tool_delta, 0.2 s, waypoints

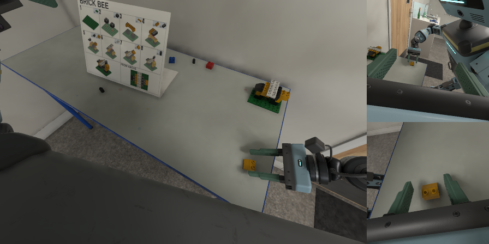R 213 413 117, -80 55 26, 31 0 95, 58. L -251 81 241, 92 7 -39, -39 0 -92, 110. Base. Camera 451, 0 84 54, 100 0 0

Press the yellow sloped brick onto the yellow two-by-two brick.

R486500509499499500460 L500500501 B500500500
